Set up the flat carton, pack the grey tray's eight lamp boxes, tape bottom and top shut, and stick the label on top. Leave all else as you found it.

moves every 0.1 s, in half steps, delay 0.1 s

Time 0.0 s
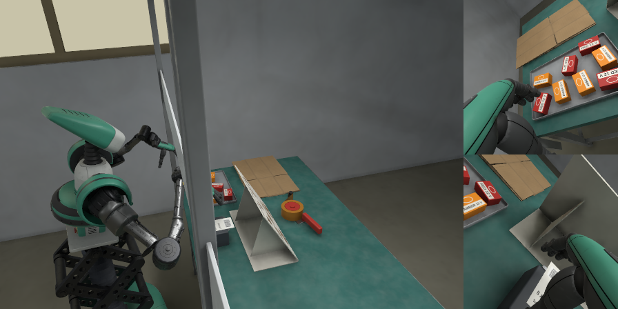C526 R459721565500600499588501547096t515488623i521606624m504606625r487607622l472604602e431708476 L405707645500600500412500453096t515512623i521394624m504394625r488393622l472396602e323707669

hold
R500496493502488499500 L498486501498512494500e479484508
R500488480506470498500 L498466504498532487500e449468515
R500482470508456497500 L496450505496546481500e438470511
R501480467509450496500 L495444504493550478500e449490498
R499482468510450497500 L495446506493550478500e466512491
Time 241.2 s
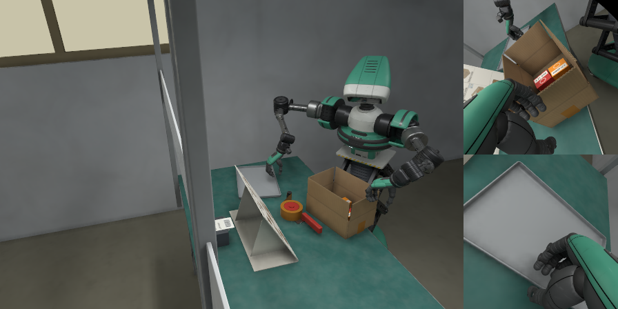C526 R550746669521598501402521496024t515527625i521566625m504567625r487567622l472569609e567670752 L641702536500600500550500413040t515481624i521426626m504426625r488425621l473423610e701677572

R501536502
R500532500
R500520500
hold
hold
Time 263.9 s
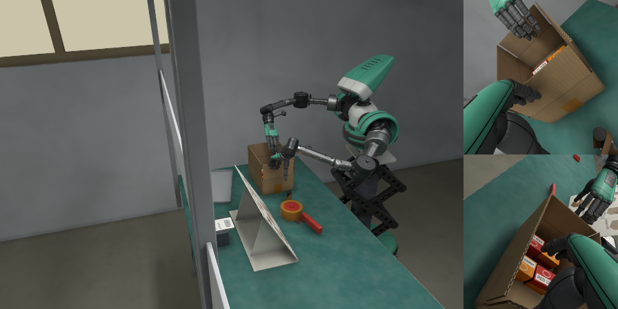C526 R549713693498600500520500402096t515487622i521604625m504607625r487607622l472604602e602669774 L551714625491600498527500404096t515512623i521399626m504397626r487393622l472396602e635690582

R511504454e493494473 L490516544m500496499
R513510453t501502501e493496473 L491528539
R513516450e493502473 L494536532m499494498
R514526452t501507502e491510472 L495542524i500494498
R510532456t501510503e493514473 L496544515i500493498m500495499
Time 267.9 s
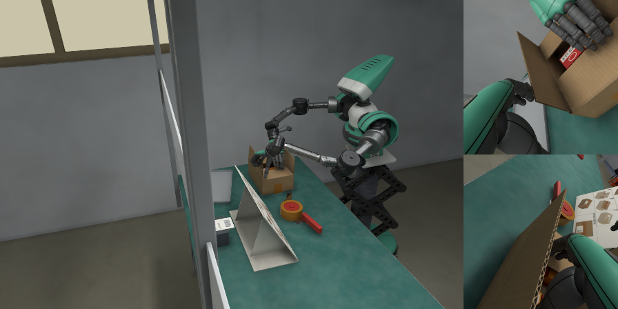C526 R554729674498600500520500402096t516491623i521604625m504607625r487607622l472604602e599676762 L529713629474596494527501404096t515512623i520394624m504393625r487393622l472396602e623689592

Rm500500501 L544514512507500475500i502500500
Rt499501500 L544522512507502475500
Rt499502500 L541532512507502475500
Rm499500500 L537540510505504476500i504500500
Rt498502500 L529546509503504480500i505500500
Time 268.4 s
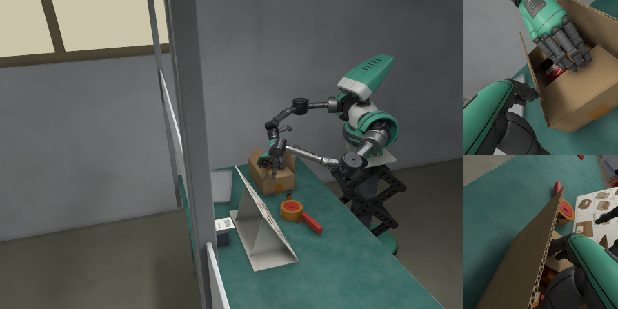C526 R554729674498600500520500402096t516490623i521604625m505607626r487607622l472604602e599676762 L539717632492600499529502404096t515512623i517395624m504393625r487393622l472396602e625690591

L523546508500504487500
Rm499500500 L516544505i506502501
L510536503498502497500i506504502
Li506506502
Li504507502
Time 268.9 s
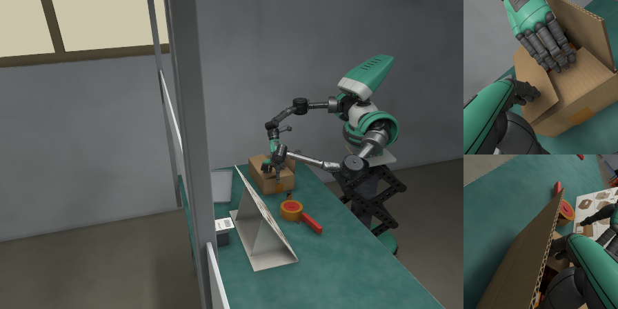C526 R554729674498600499520500402096t515491623i521604625m504607625r487607622l472604602e599676762 L543726633499600502528502404096t515512623i522396624m504394625r487393622l472396602e627694591

Rm499499500 L501510502i502509502
Li501511503
Li500511503
Rt500501501 Li500511503
Li499509502
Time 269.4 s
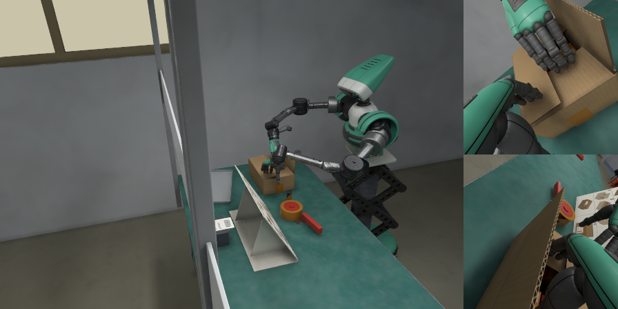C526 R554729674498600499520500402096t515492623i521604625m504607625r487607622l472604602e599676762 L543726634499600502527502404096t515512623i523400626m504394625r487393622l472396602e627694591

R498492501500502500500t500511503i500497501m500496500r500497500l500498501
R498446501498508497500t500515502i500491501m500490500r500491500l500494503e502470509 Li499507501
R498400501495518494500t500514500i500489500m500488500r500489500l500492504e503450518 Li499507501
R501376502492526493500t500508499m500488500r500489500e506442525
R506390501490534490500t500506499i500496498m500488500r500489500l500495502e509450528 Li498506501
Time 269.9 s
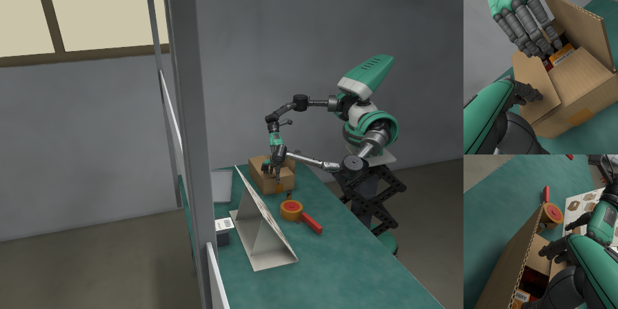C526 R554716674500600497512497401073t515507625i521593627m504596625r487597622l472598606e599670764 L544726634499600502527502404096t515512623i522402626m504394625r487393622l472396602e627694591

R509418498489542488500t500510500i500494499m500488500r500489500l500493503
R513454498487548485500t500513500i500489500m500488500r500489500l500488503 Li499507501
R516482498485550486500t500511500i500488500m500488500r500488500l500485502 Li499507501
R516494498485550486500t500503500i500488500m500488500r500488500l500487500
R516498495484550485500t500501500i500489500m500495500r500494500l500490499 Li499507502
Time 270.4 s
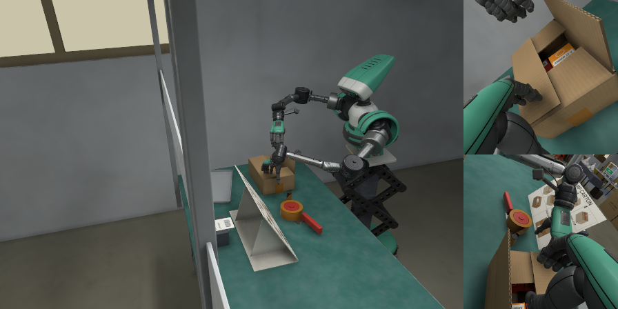C526 R558701673507598484472486405044t515520624i521581625m504578625r487580622l473581610e602661774 L544726634499600502527502404096t515512623i521403626m504394625r487393622l472396602e627694591

R516500495484550485500t500501500i500495500m500495500r500495500l500496500e521468535 Li499507502
R518500497485550486500t500502500i500496500r500497500l500497500e523454528 Li499506501
R518502497487550485500t501507499i500496500 Li499504500
R518500497487550485500t502521495i500488498m500494499 Li499503500
R519502496485550483500t500505499i500497499m500499499 Li499501500
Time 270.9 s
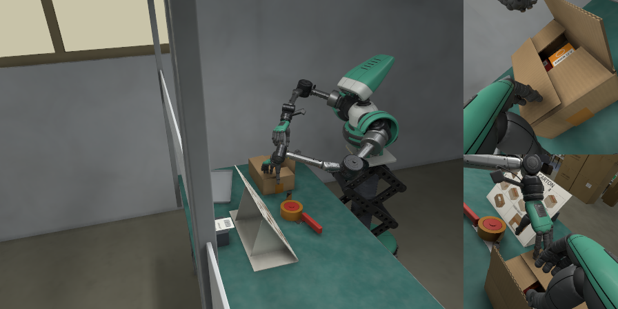C526 R563701672508594466429482432027t516528623i521568625m504570625r487572622l473574609e608650782 L544726634499600502527502404096t515512623i520404626m504394625r487393622l472396602e627694591

R518500497484552485500t499495501i500503500m500501500 Li499503501
R518502497485552486500 Li500503501
R516506495485552486500 Li500502500
R513516490482548486500 Li500501500
R501552484477536485500e477544489
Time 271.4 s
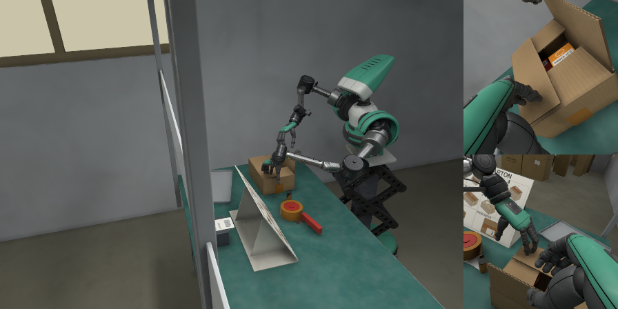C526 R567702670501587451405485472033t515523624i521571625m504571625r487572622l473574609e609648782 L544726633499600501527502404096t515512623i520403626m504394625r487393622l472396602e627694591

R486574478476524488500
R469556481482512493500
R452518486490506500500 Li500501500
R444502489491506504500
R443508490489506506500e488530484
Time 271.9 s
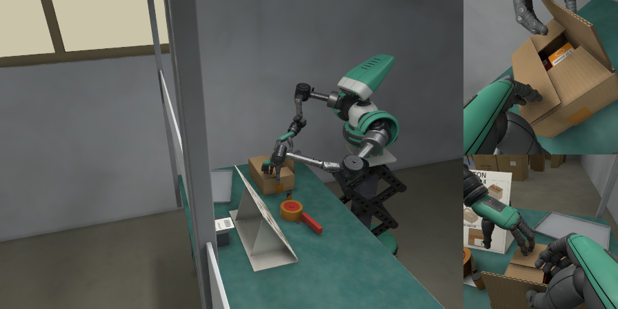C526 R559712665498579439402487486038t514518625i521571625m504571625r487572622l473574609e604659779 L544726633499600501527501404096t515512623i520403626m504394625r487393622l472396602e627694591

R443520490486508505500e489538488 Li500502501
R443532490486508505500t501508499e489548488
R450540492488508507500t501510499e491556492 Li501501500
R458544494488508507500t501511499e493560490 Li501499499
R468546497489508506500t501513498 Li501498499
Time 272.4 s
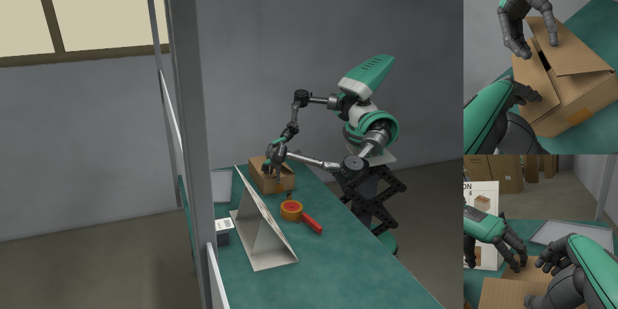C526 R548717663492573432402482492041t515515625i521571625m504571625r487572622l473574609e602667776 L544726633499600501527501404096t515512623i520403627m504394625r487393622l472396602e627694591

R476546498491508504500t500514498 Li501500500
R484540499494506505500t498512498 Li501501501
R490534500493508508500 Li501502501
R502522503493516515500t496505499 Li501501500
R513516508493524520500t495502500 Li501500500
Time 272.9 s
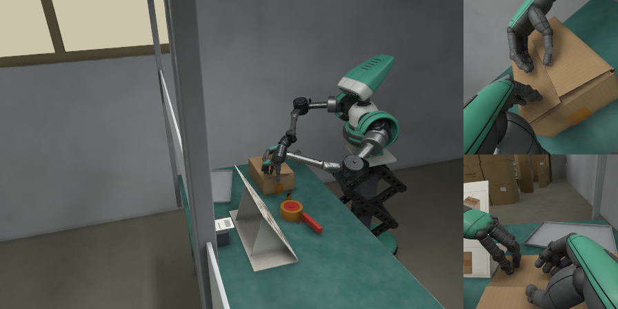C526 R544725662484567427403477500028t519528623i521571625m504571625r488571622l473574609e602680775 L544727633499600501527501404096t515512623i521403627m504394625r487393622l472396602e627694591

R510510507495518516500t494500500 Li500498499
Rt493496501 Li500499500
Rt492493501l498500500
Rt492492501 Li500501500m499501500
Rt493491501r500499499l498500501 Li499500500
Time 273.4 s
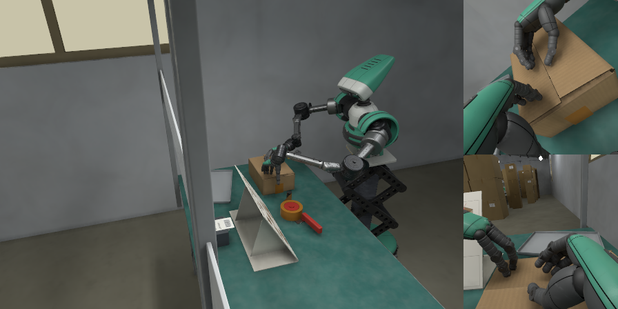C526 R545726663471563428406468510026t516530623i521571625m504571625r488572622l473574609e604689776 L544727633499600501527501404096t515512623i521402626m504393625r487393622l472396602e627694591

Rt493490501
Rt494490501 Li499501500
Rt494489501 Li500500499
Rt495490501r500501501l497500500
Rt496490501 Li500499500
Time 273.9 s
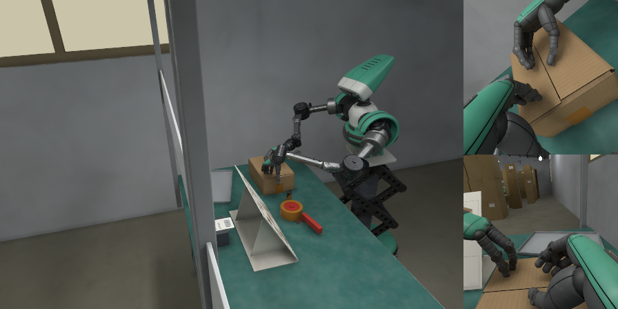C526 R545726663471563428406467510032t513524624i521571625m504571625r488572621l474574610e604689776 L544727633499600501527501404096t515512623i521402625m504394625r487393622l472396602e627694591

Rt497490501 Li500496500
Li500494499
Rt498491501 Li500495499
Rl497500500 Li500496499
Rt498492501
Rl496500499
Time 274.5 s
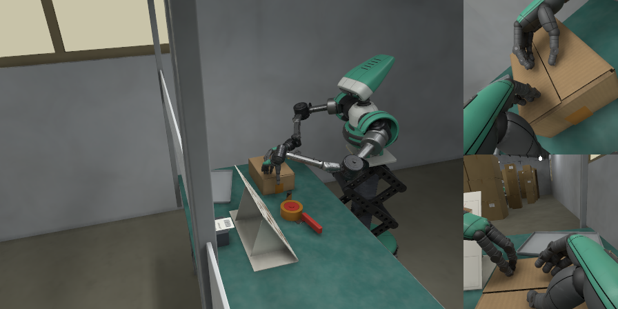C526 R545726664471563428406467510035t514521625i521571625m504571625r488572622l473574609e604689776 L544727633499600501527501404096t515512623i521394624m504394625r487393622l472396602e627694591

Rt499493500
Rt499494500 Le499506506
Rl497499500 Lm500500501e496522515
Rl497498500 Le495536524
Rt499496500 Le491540529
Rl496497501 L500504503499500498500e492540533
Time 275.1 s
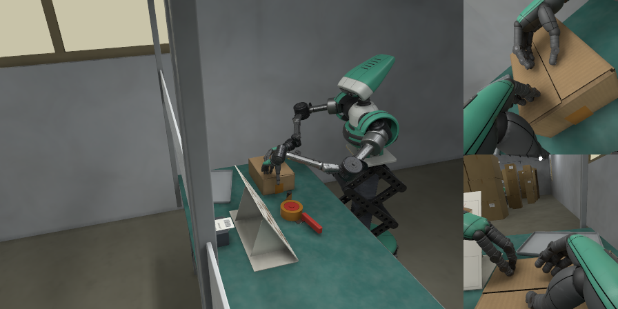C526 R544726664471563428406467510036t515520625i521571625m504571625r488572622l472574608e604689776 L544727633499600501527501404096t515512623i521394624m504394626r487393622l472396602e626698594

Rl497497501 Le492538536
Rt498497501l498498501 Le491536539
Rt498498501 Le491532539
hold
Rt498498500 Lm500500499
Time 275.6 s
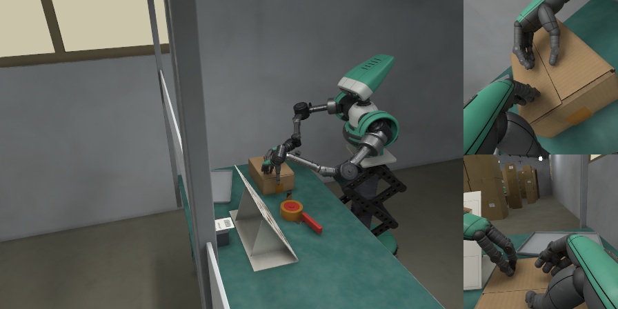C526 R545726664471563428406467510036t515520625i521571625m504571625r488572622l471573609e604689776 L543727633499600501528501404096t515512623i521394624m504394626r487393622l472396602e624708603

Rt498498500
Rt498499500 L500502500
R502508499
L504492489499496498500t500491501i500503501m501505500r500504500l500503502
Rt498500500 L517464460500478493500t500486501i500509501m501511500r500510500l500507504
L531444430500460487500t500484501i500511501m500513500r500511500l500509505
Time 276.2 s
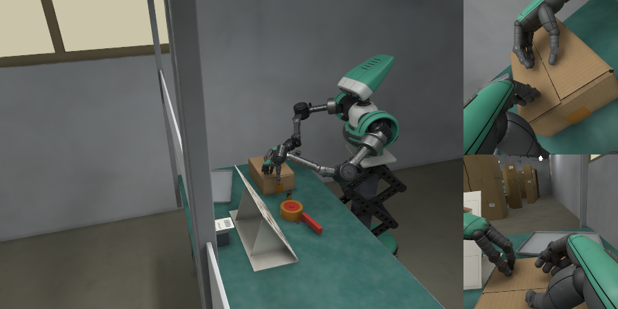C526 R545726664471563428406467510035t515521625i521571625m504571625r488572622l472574609e604689776 L544726632500600500530500405096t515508624i521396625m504396625r488396622l472397603e624708603

L535456419500450487500t500487500i500512500m500513500r500511500l501509504
Rl498497500 L533484423499446486500t500487500i500511500m500513501r500511500l501510503
Rt498500499 L531500427499446486500t500488500i500512500m500512501r500511500l500509502
L529506429501446484500t500493500i500512500m500511500r500511500l500508501
Rt498501499 L531508430501446484500t500495500i500505500m500505500r500510500l500506500
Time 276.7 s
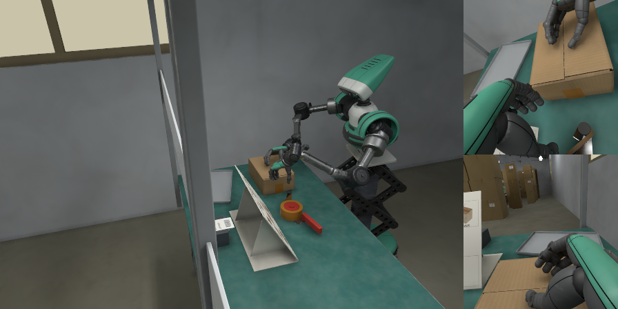C526 R545726664471563428406467510035t516521624i521571625m504571625r488572622l471574609e604689776 L554719611513599504572493431053t515486624i521417625m504419626r488415622l473414609e637708590

L531508430499446486500t500498500i500505500m500504500r500505500l500506500e543506474
L532508429498446484500t500496500m500501500r500504500
L532508429498446484500t500502500i500501500r500501500l500501500
Rt497501500l497496500 L531508427499446486500t500496500i500503500m500502500r500501500l500501500
L531508427499446486500t500501500i500501500m500501500
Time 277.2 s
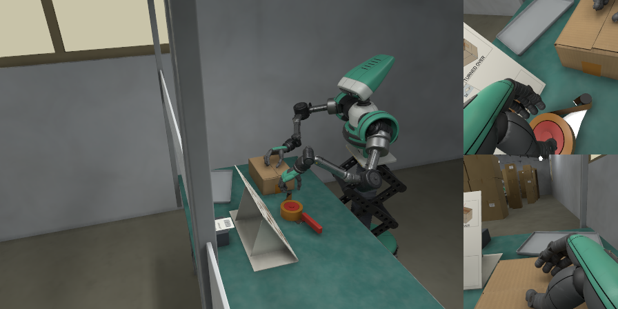C526 R545726664471563428406467510034t516522624i521571625m504571625r488572622l471574609e604689776 L562721595521597511593483468047t515484624i521422626m504422625r488422622l473419609e646709585

L532510429501446484500
L531514430501446484500
L532520429499446486500
Rt497500500 L534528428498446484500
Rt496500500 L534540428498446484500
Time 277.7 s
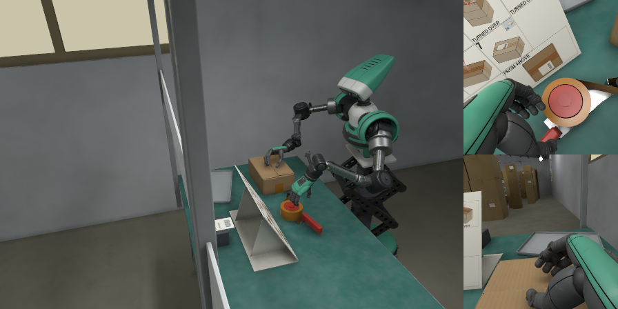C526 R545726664471563428406467510033t515523624i521571625m504571625r488572622l471573610e604689776 L572725575525594525593470520046t515484624i521423626m504423625r488422622l473420609e658708580

Rt496500501 L528544434498454487500
L517530460498472491500
hold
Rt497499500
hold
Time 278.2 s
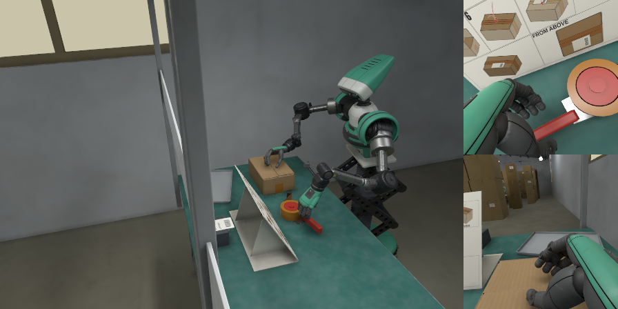C526 R545726664471563428406467510033t515523625i521571625m504571625r488572622l471573610e604689776 L576731567525592530584464540046t515484624i521423626m504423625r488422622l473420609e661708579

hold
L507536500500500500500
L514572499500498500500
Rt497499499 L513590500500496500500
L504580499
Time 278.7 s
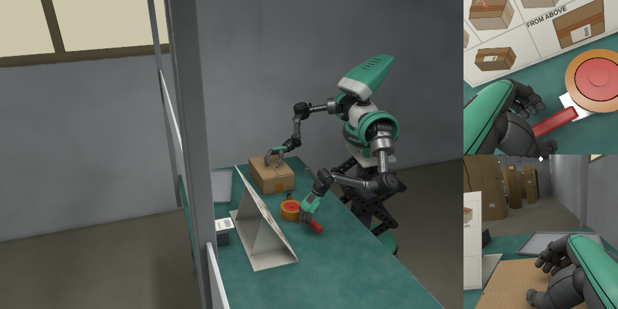C526 R545726664471563428406467510033t515523625i521571625m504571625r488572622l471573610e604689776 L578742567525592530584464541046t515484624i521423626m504423625r488422622l473420609e665713581

Rt498498499 L500564500
L500544500
L500522500
hold
Lm500496501
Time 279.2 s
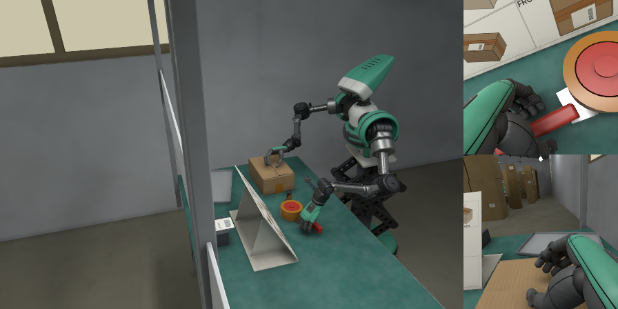C526 R545726664471563428406467510033t516523624i521571625m504571625r488572622l471573610e604689776 L577751566523593529584466542045t515484624i521424625m504425624r488424621l473420609e667716582

Rt497498501 Lr499497501
Lt500498500i500502500m500500501r500501501l500504500
Rt496497501 L502512503t500495500i500505500m500503501r500504501l500506500
L504510502
L504510502t500496500i500505500m500504501r500504500l500506500
L503510500t500496500i500505500m500504501r500505500l500505500
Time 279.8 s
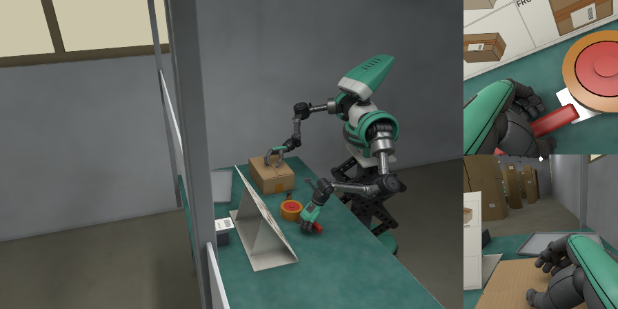C526 R545726664471563428406467510033t515523624i521571625m504571625r488572622l471572609e604689776 L577751567523593529584466542036t515480624i521428625m504429625r488429621l473426609e667716583

Rl497498500 L501512502t500496500i500505500l500505500
Rt497497500 L501512502t500496500i500504500m500504501r499504500l500505500
Lt500496500i500504500m500503501r499504500l500505500
L504510502t500496500i500504500m500503501r500504501l500505500
Rl498499500 L504510502t500501500i500504500m500503501r500504501l500505500
